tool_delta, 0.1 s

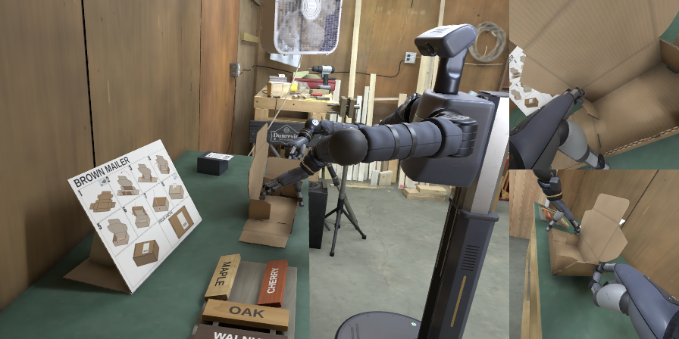R 201 487 1554, -9 93 -36, -71 -31 -63, 0, tips 33 78 94, 29 110 122, 5 40 64, -10 38 59, -22 37 55. L 136 509 1209, -3 100 0, 100 3 -6, 96, tips 9 8 123, 21 -129 107, 4 -123 111, -12 -131 105, -30 -124 84. Base. Camera 579, 2 31 95, 100 -6 0

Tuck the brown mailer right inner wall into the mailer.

R499501501500500500500t500500500i500500500m500500500r500500500l500500500 L498496504497500500500t502500500i500500500m501501502r500500500l500500499 B500500500
